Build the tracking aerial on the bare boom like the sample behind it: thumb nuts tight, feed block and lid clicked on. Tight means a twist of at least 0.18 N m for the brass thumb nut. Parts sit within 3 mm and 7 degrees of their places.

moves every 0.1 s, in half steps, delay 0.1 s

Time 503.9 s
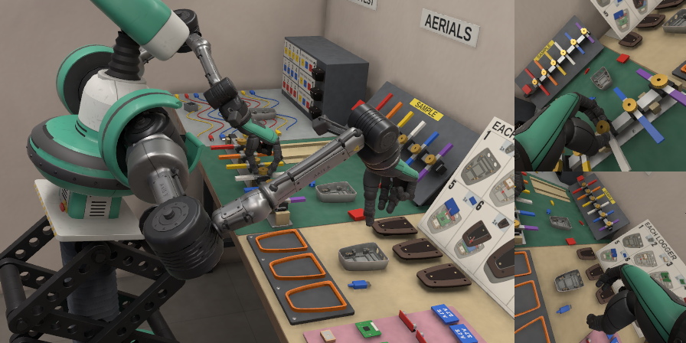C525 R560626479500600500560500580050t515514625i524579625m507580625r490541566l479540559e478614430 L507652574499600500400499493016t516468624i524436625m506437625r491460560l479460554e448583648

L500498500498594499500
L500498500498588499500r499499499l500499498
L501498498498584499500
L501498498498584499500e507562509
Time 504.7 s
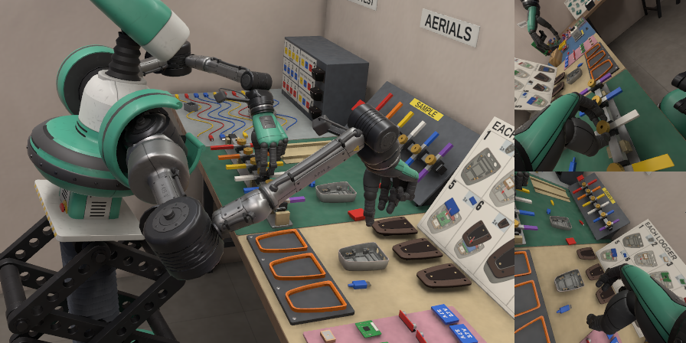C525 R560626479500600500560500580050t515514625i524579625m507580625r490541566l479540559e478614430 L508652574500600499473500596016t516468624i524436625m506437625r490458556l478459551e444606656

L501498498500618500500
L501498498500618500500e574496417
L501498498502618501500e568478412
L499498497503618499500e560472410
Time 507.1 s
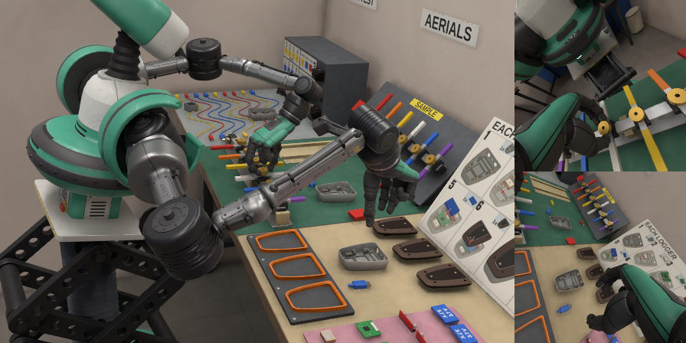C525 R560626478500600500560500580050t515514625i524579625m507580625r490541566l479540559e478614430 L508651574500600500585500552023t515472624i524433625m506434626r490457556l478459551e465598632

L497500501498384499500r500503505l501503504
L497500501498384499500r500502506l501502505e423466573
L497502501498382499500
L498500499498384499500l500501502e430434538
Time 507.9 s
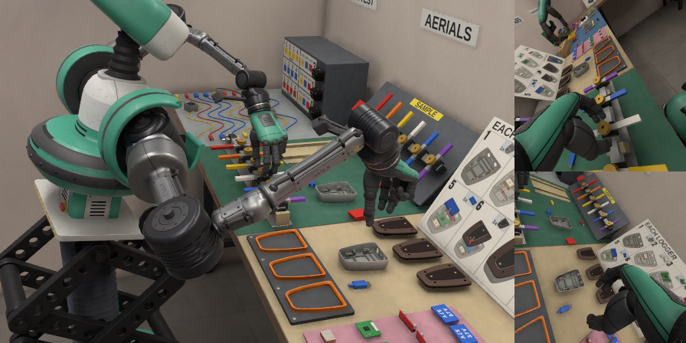C525 R560626479500600500560500580050t515514625i524579625m507580625r490541566l479540559e478614430 L507651574499600499445500584034t515478624i524429625m506428626r490460564l478461558e440578652

L498498499500440500500e486386409
L497498501500444500500e489408410
L497500501499442502500e498452444
L499500497499430502500e514502490
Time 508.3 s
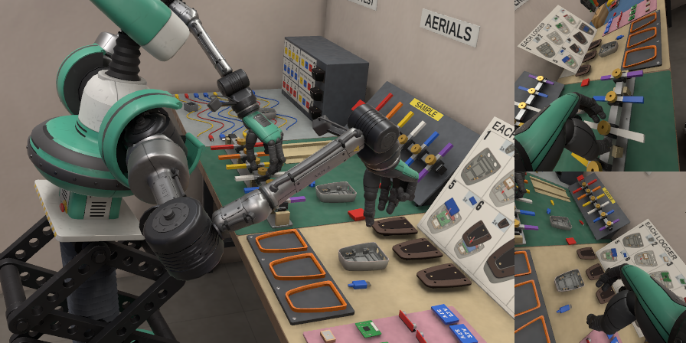C525 R560626478500600500560500580050t515514625i524579625m507580625r490541566l479540559e478614430 L507651574500600500414500551034t515478624i524429625m506428626r490460566l478461560e436556636

L501502498500416500500e537538516
L503498499501404498500e549530491
L503496499501394498500e560526465
L501500496501386498500e574536453
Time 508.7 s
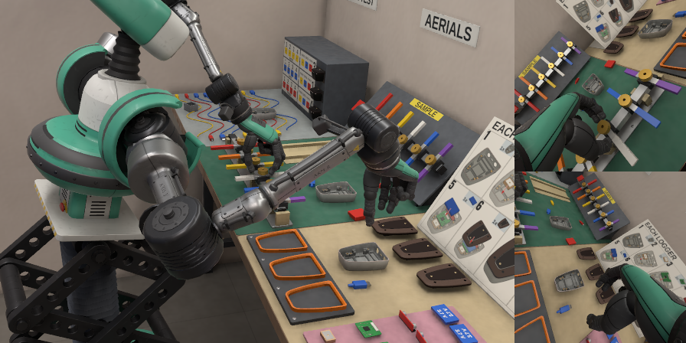C525 R560626479501600500560500580050t515514625i524579625m507580625r490541566l479540559e478614430 L507651574499600499400499495034t515478624i524429625m506428626r490460566l478461560e442559634

L501500496500384500500
L499500497499384502500
L497502497499384502500e561542436
L498504495501384503500e570590467
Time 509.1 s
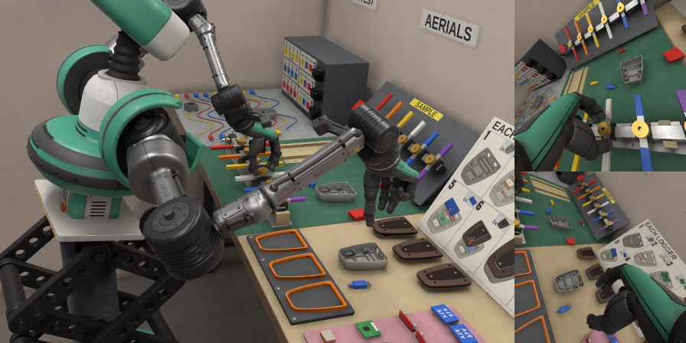C525 R560626478500600500560500580050t515514625i524579625m507580625r490541566l479540559e478614430 L508651574500600499436499423034t515478624i524429625m506428626r490460566l478461560e456564622

L500504496501384503500e572630491
L500504500501404503500e548612497
L497504501501450503500
hold
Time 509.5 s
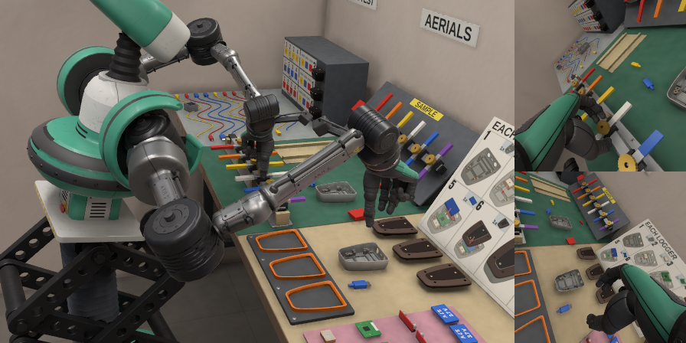C525 R560627479500600500560500580050t515514625i524579625m507580625r490541566l479540559e478615430 L508652573500600500511500401034t515478624i524429625m506428626r490460566l478461560e469586618

L494502498499498502500
hold
hold
hold
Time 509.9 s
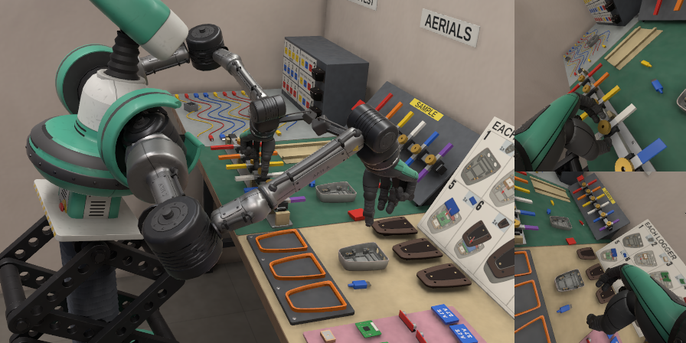C525 R560626478501600500560500580050t515514625i524579625m507580625r490541566l479540559e477614430 L507652573499600500517500402034t515478624i524429625m506428626r490460566l478461560e469587617

hold
L498502499
L500502500
hold
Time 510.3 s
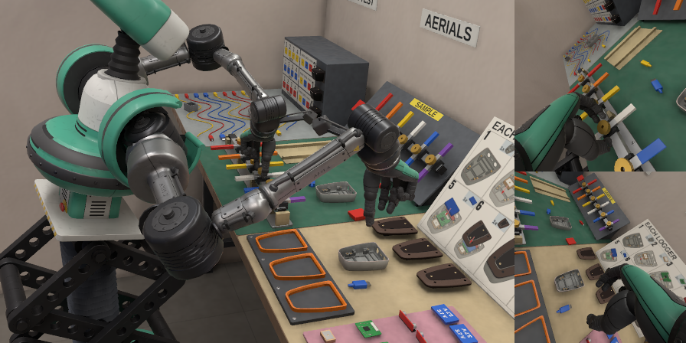C525 R560626478500600500560500580050t515514625i524579625m507580625r490541566l479540559e478614430 L507652573499600500517500402034t515478624i524429625m506428626r490460566l478461560e469587617

hold
hold
L500498500500502500500t500495500i500504500m500506499
L501498503499506497500t500490500i500510500m500512499
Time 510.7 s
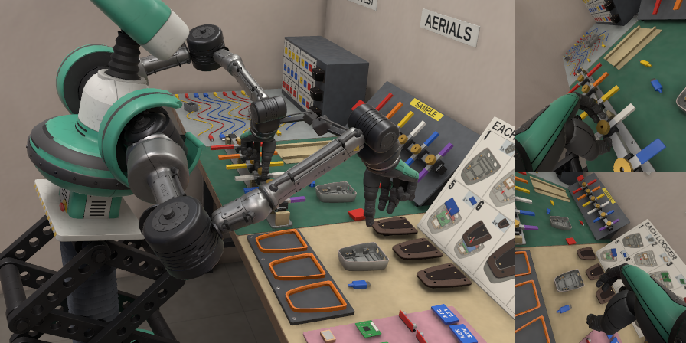C525 R560626478500600500560500580050t515514625i524579625m507580625r490541566l479540559e478614430 L508652573499600500517500401034t515477624i524429625m506428626r490460566l478461560e469587617

L501498503499510497500t500497500i500503500m500503499
L500498500500514500500t500494499i500502500m500502499r500500499l501499499
L500498500500528500500t501489497i499504499m500504498r500500497l501499498
L500500500500548500500t501484495i499508498m500508498l501500497e491498522
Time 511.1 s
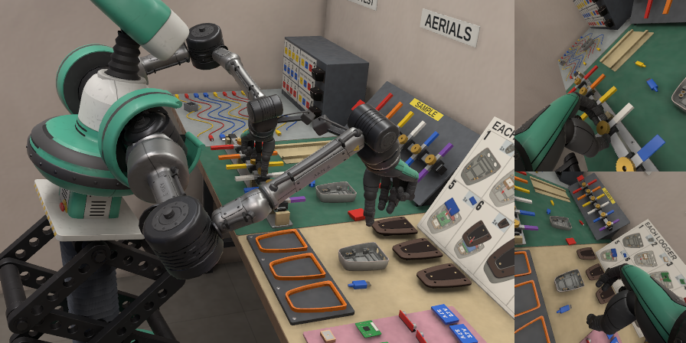C525 R560626479500600500560500580050t515514625i524579625m507580625r490541566l479540559e478614430 L508652573499600499508499400021t515470624i524434625m506435625r490460566l479461559e469586618

Re500502500 L500498500500576500500t501489497i499506498m500506498r500500497l501500497e476462529
L499498502500602500500i499506498m500506498r500500497e460444543
L497500501500614500500t501488497i499506498m500507498r500500497l500500498
L497500501500616500500t501486496i499507498m500507498r500500497l500500498
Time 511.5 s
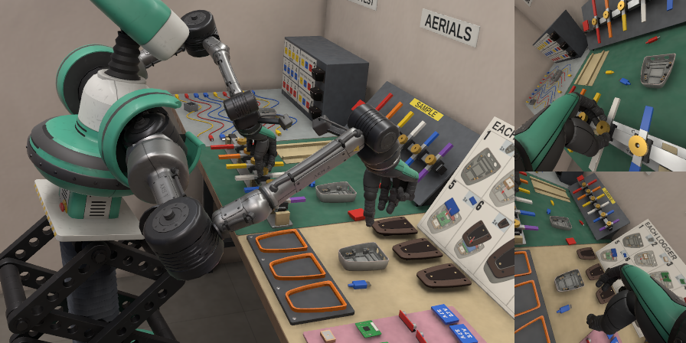C525 R560626478500600500560500580050t515514625i524579625m507580625r490541566l479540559e478614430 L508652573500600499449499414018t516469624i524436625m506436624r490460562l479461556e464580625

L499498502500616500500t501484495i499508498m500508497r500500497l500500498
L499500502500616500500t501483494l500499498
L499500502499616502500t500483494r500499498l500499498e425520589
L499500502499614502500l500499498
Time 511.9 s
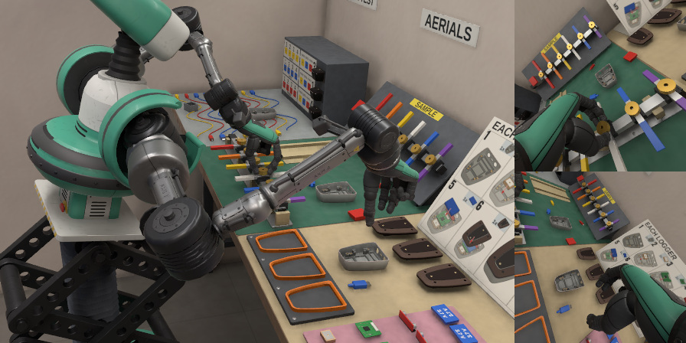C525 R560626479500600500560500580050t515514625i524579625m507580625r490541566l479540559e478614430 L507652574499600500402499482017t516468624i524436625m506437625r491460559l479460553e452580643

L499500502498602499500
L500498500498590499500r499499499l500499499e463524535
L502498501497584501500
L502500501497582501500
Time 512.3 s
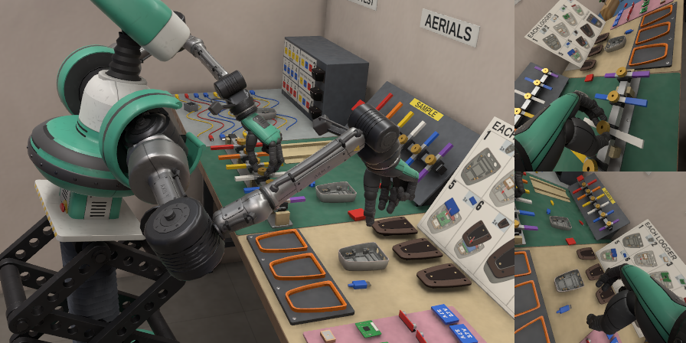C525 R560626479500600500560500580050t515514625i524579625m507580625r490541566l479540559e478615430 L507652574500600500415500552017t516468624i524436625m506437625r490459557l478459551e440586655

L502498501498580499500r500499499e508568512
L503498499500586500500e525598503
L502500501500598500500t499485495r500499499e540600485
L502500501500608500500t499484495r500499499
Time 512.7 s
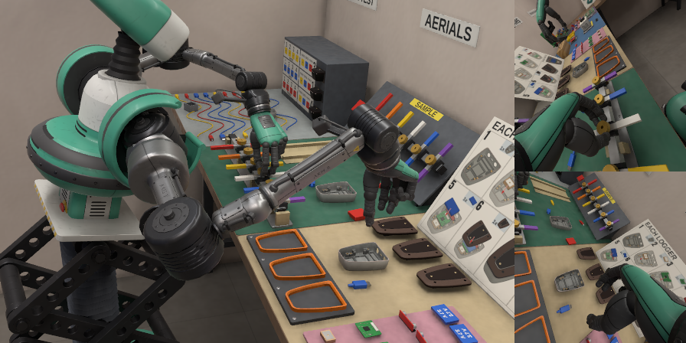C525 R560626479500600500560500580050t515514625i524579625m507580625r490541566l479540559e478614430 L508651574500600500461500592017t516468624i524436625m506437625r490458556l478459551e441599658

L501500498500614500500
L501498498500618500500
L501498498499618502500e577498420
L501498498502618501500e572480412
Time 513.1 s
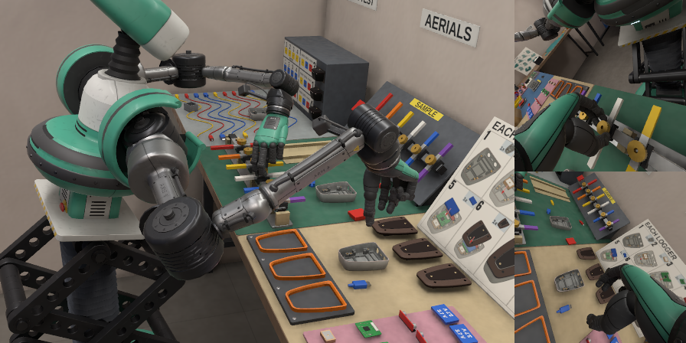C525 R560626479500600500560500580050t515514625i524579625m507580625r490541566l479540559e478614430 L508651574500600498541502591017t516468624i524436625m506437625r490457556l478459551e454610648

L501498498503618499500
L501498498503618499500e555458407
L499498497504618501500e542436411
L499498497504604500500e527446429
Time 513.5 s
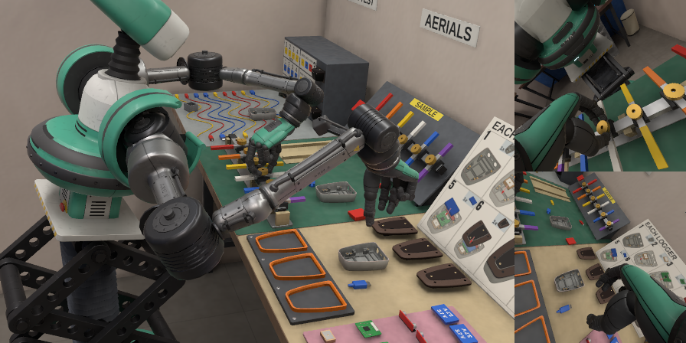C525 R560626479500600500560500580050t515514625i524579625m507580625r490541566l479540559e478614430 L508652574500600497596501529017t516468624i524436625m506437625r490457556l478459551e467606630

L498498499504562500500
hold
hold
Lt498484495
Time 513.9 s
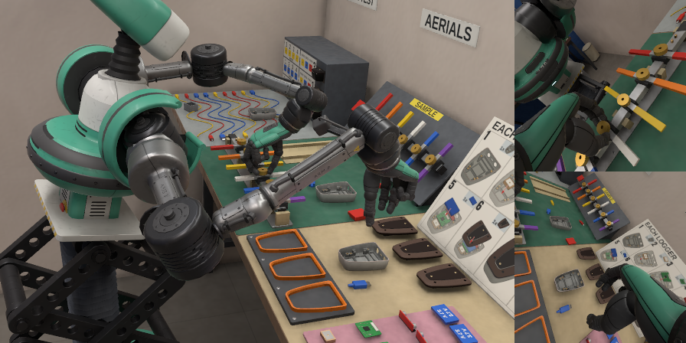C525 R560626479500600500560500580050t515514625i524579625m507580625r490541566l479540559e478614430 L508652573499600498600501491017t516468624i524436625m506437625r490457556l478459551e471599621

Lt498491498i499504499m500504499
L499498502500494500500t500498500i500501500m500501500
L499496502500480500500t501500500i500499500m500499500
L499496502500458500500t501501500i500499500m500499500e491500522
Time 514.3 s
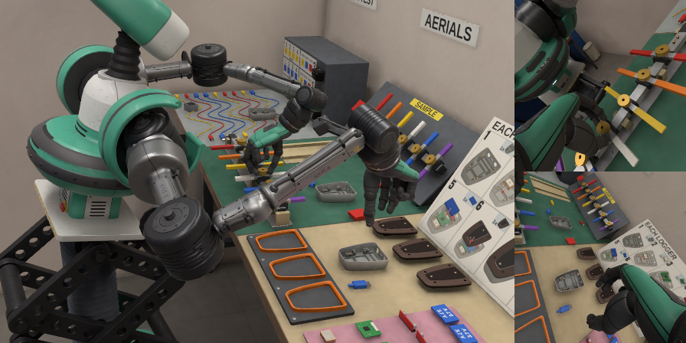C525 R560626478500600500560500580050t515514625i524579625m507580625r490541566l479540559e478614430 L508652574499600499600501495019t516470624i524435625m506436625r490457556l478459551e471599621

L499496502500434500500t501501499i500498499m500498499
L499498502500408500500t501502500i500497500m500497500e472502562
L499500504500392500500t500505500i500495500m500495500r500501502l500501501
L499498504500386500500t499506500m500495500r500503503l501503503e445496588
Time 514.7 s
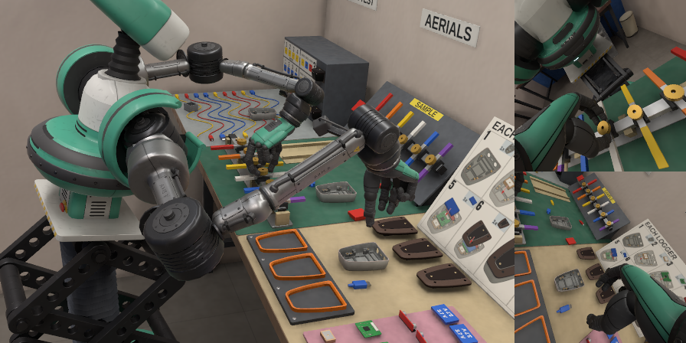C525 R560626478500600500560500580050t515514625i524579625m507580625r490541566l479540559e478614430 L508651574499600500588501547024t516472624i524432625m506433625r490457556l478459551e467600629

L499498502500384500500m500497500r500502506l501502505
L497498501498384499500r500501504l500501503e425480585
L497500501499384497500l500500502
L497498501501384498500m500499500r500500502l500500502e425452557
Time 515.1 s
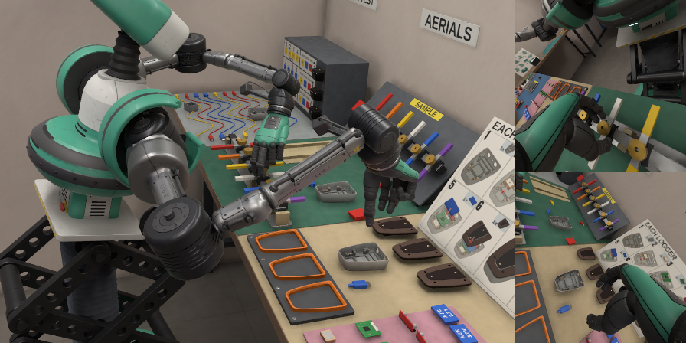C525 R560626478500600500560500580050t515514625i524579625m507580625r490541566l479540559e478614430 L508651574499600500523500597033t515478624i524429625m506429625r490460561l478461555e455598647

L498498499498388499500
Re500502500 L498498499496402499500r500500502l501500502e448420512
L498498499499416497500r500500502l501500502
L498498499501424498500r500500502
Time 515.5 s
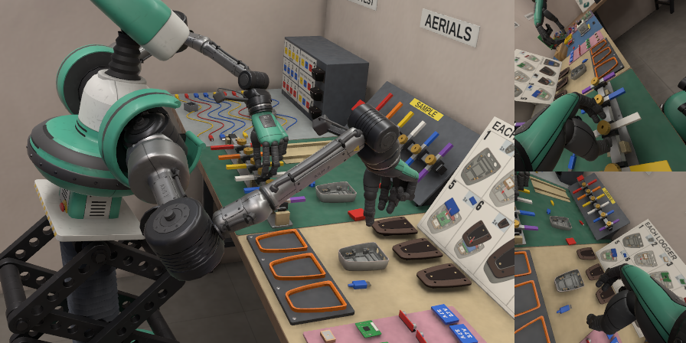C525 R560626479501600500560500580050t515514625i524579625m507580625r490541566l479540559e478615430 L508651574499600499449500586034t515478624i524429625m506429625r490460563l479461558e441585654

L497500497500430500500r500500502e485394443
L498498499500436500500l500500501
L498500499500438500500e498446454
L499502497500428500500e516504491
